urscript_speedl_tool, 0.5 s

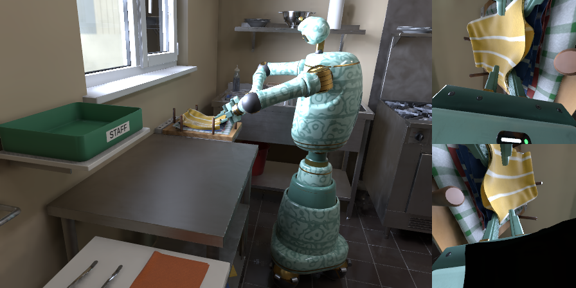R 60 453 1772, -85 53 6, -53 -85 4, 22. L 23 461 1674, -77 54 34, 49 84 -22, 22. Base. Camera 1413, 1 34 94, 100 -3 0

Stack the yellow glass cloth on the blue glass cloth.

speedl(in_tool([0.012, -0.044, -0.108, 0.00, 0.00, 0.00]), a=5) # right
rq_move(204) # right
speedl(in_tool([0.011, 0.043, -0.108, 0.00, 0.00, 0.01]), a=5) # left
rq_move(204) # left
set_base([0.000, 0.000, 0.000])
